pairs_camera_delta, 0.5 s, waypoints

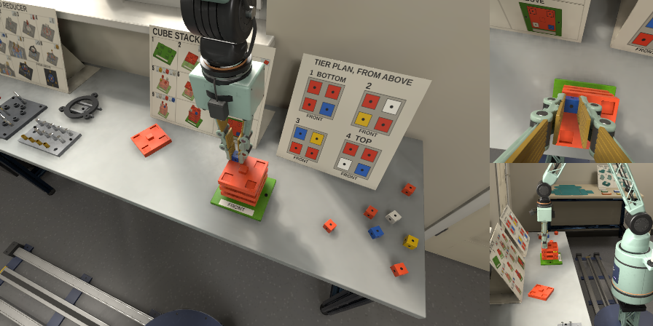R -21 -29 629, 4 58 81, 92 29 -26, 21. Camera 619, -4 -59 -81

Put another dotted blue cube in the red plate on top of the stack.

position x=+0 y=+0 z=+0 grip=+12
